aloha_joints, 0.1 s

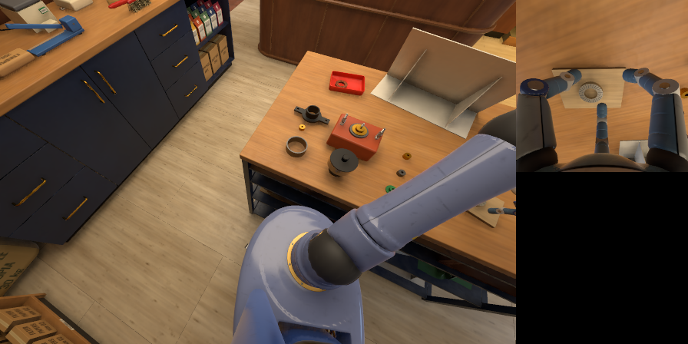R joints 47 41 -29 74 20 71 -100, 299 -491 82, -1 2 -100, 92 39 0, 66, tips 0 -41 146, 36 21 146, -36 21 146. Torso joints 462. Base. Head 8 62. Camera 4 160 627, 47 6 -88, 14 -99 0
[0.817, 0.721, -0.506, 1.290, 0.344, 1.235, -1.738, 0.47, 0.000, -0.041, 0.146, 0.036, 0.021, 0.146, -0.036, 0.021, 0.146, 0.462, 0.000, 0.000, 0.000, 0.138, 1.081]

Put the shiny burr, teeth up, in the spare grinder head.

[0.885, 0.883, -0.470, 1.055, 0.377, 1.278, -1.725, 0.47, 0.000, -0.041, 0.146, 0.036, 0.021, 0.146, -0.035, 0.020, 0.146, 0.462, 0.000, 0.000, 0.000, 0.135, 1.080]
